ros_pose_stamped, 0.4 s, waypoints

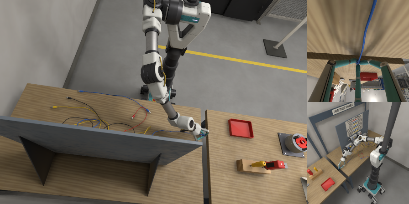R 532 285 824, -4 66 -75, -91 29 31, 11, tips 0 -10 200, 3 10 197, -13 8 200. Base. Camera 907 -191 1964, -45 7 -89, -10 99 13
pose: {position: {x: 0.5318, y: 0.2847, z: 0.8242}, orientation: {x: -0.508, y: 0.784, z: 0.311, w: 0.175}}
gripper: {position: 0.0110}
thumb: {thumb_x: 0.0000, thumb_y: -0.0096, thumb_z: 0.1998}
index: {index_x: 0.0032, index_y: 0.0104, index_z: 0.1966}
middle: {middle_x: -0.0127, middle_y: 0.0082, middle_z: 0.1998}
base: {forward: 0.0000, left: 0.0000, turn_left: 0.000}

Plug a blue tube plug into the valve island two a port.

pose: {position: {x: 0.6136, y: 0.2561, z: 0.8289}, orientation: {x: -0.418, y: 0.814, z: 0.327, w: 0.237}}
gripper: {position: 0.0000}
thumb: {thumb_x: 0.0000, thumb_y: 0.0034, thumb_z: 0.1953}
index: {index_x: -0.0004, index_y: -0.0044, index_z: 0.1932}
middle: {middle_x: -0.0117, middle_y: 0.0070, middle_z: 0.1994}
base: {forward: 0.0000, left: -0.0001, turn_left: 0.000}
